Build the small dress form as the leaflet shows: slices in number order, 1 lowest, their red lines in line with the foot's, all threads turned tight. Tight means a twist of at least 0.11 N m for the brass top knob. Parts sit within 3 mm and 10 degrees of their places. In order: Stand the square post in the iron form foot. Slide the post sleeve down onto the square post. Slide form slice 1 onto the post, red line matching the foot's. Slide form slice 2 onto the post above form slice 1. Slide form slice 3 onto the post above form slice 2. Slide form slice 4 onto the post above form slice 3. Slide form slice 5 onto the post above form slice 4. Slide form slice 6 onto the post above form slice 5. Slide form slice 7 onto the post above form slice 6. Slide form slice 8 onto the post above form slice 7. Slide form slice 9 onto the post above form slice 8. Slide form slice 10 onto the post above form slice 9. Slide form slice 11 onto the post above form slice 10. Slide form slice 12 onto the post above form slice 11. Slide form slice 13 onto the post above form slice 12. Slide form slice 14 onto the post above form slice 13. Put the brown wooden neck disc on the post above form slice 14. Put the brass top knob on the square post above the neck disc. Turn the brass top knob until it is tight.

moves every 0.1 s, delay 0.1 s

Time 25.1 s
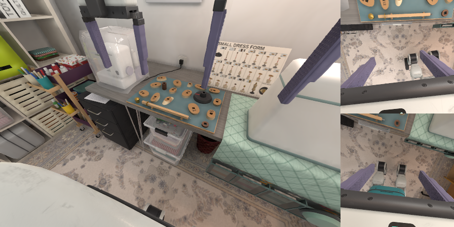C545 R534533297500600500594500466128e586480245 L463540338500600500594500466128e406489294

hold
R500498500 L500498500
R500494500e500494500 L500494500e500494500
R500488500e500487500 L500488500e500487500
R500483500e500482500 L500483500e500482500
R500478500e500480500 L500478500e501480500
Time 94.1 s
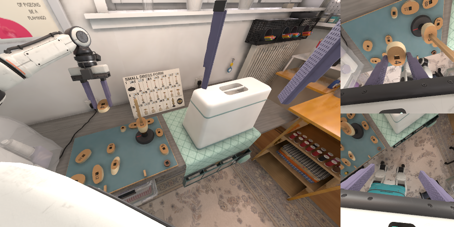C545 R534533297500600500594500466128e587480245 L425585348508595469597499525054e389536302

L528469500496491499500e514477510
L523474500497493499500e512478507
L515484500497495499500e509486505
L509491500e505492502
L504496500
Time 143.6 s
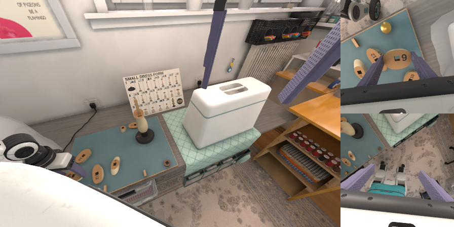C545 R534533297500600500594500466128e586480245 L394639293500600501402500480077e365529238

L534456532499466500500e497512519
L535456532499466499500
L535457532500466499500
L535456532500466500500
L536456532500466500500
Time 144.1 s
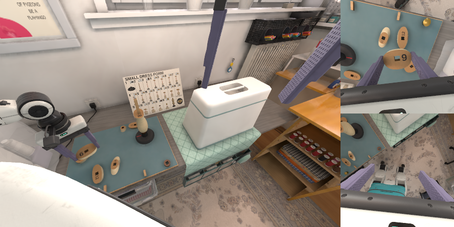C545 R534533297500600500594500466128e586480245 L413614311500600500434500425077e365535254

L536456533500466500500
L535456533500466499500
L535456532500466499500
L535456532500466500500
Re500499500 L535456532500466500500e530492551
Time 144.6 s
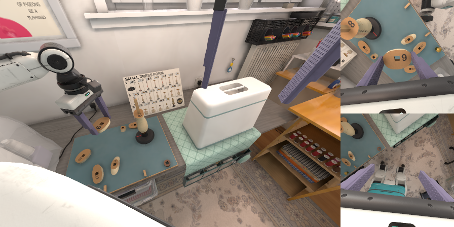C545 R534533297500600500594500466128e586480245 L431589329500600500493500400077e374537283

L532460529500469500500
L527466525500474500500
L519477517501482500500
L511486510501490500500
L505493505500495499500
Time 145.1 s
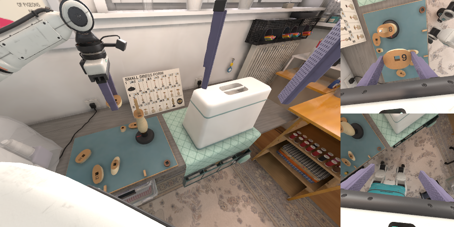C545 R534533297500600500594500466128e586480245 L444573340499600500535500406077e386532300

hold
hold
hold
L503501503
L508501507
L514501513500500501500
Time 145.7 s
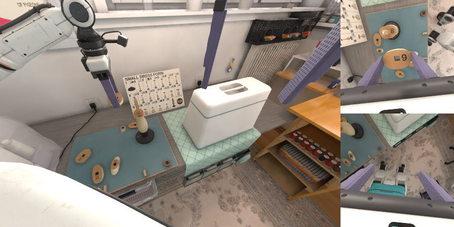C545 R534533297500600500594500466128e587480245 L445573341500600500537499407077e387532300

L520501519
L523501521
L522503520e522493515
L516506516e515489509
L510508510501500500500
